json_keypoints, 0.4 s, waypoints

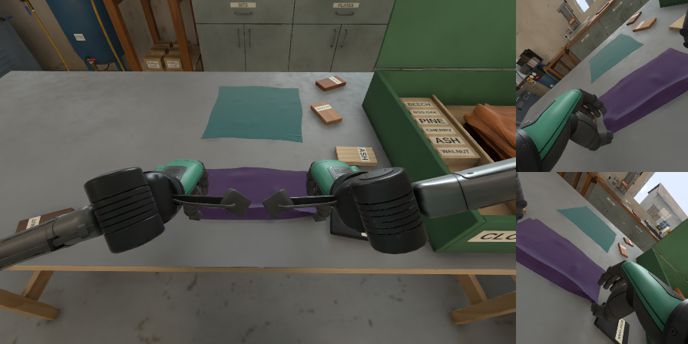R 413 -108 860, 12 -1 -99, 99 0 12, 37, tips 15 21 124, 21 73 126, 4 72 125, -13 73 121, -28 75 109. L 416 111 860, 13 0 -99, -99 -1 -13, 36, tips 15 -21 125, 21 -72 126, 4 -72 125, -12 -73 122, -28 -75 109. Base. Head 0 38. Camera 169 0 1231, 65 0 -76, 0 -100 0
{"right": {"points": [399.1, -107.8, 979.6, 385.3, -108.3, 857.1, 441.6, -108.4, 863.9], "thumb": [14.8, 20.8, 124.3], "index": [20.8, 72.7, 125.6], "middle": [4.0, 72.3, 125.5], "ring": [-12.7, 72.9, 121.3], "little": [-27.7, 74.7, 109.4]}, "left": {"points": [400.6, 110.0, 979.4, 387.7, 110.4, 856.8, 443.6, 110.7, 863.8], "thumb": [15.1, -20.9, 124.6], "index": [21.4, -72.2, 125.7], "middle": [4.0, -72.1, 125.2], "ring": [-12.3, -72.8, 121.5], "little": [-27.8, -74.7, 109.3]}, "base": [0.0, 0.0, 0.000], "head": [0.000, 0.663]}

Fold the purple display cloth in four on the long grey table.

{"right": {"points": [403.7, -107.6, 994.2, 384.5, -108.2, 872.4, 441.0, -108.3, 876.7], "thumb": [14.6, 20.6, 123.8], "index": [20.9, 72.4, 125.3], "middle": [4.0, 72.4, 125.2], "ring": [-13.0, 72.4, 121.3], "little": [-27.7, 74.8, 109.4]}, "left": {"points": [403.0, 110.3, 994.5, 385.0, 110.4, 872.6, 441.2, 110.8, 877.3], "thumb": [15.2, -20.6, 124.1], "index": [20.8, -72.5, 125.4], "middle": [4.0, -72.0, 125.2], "ring": [-12.3, -72.5, 121.7], "little": [-27.7, -74.7, 109.3]}, "base": [0.0, -1.1, 0.000], "head": [-0.002, 0.664]}
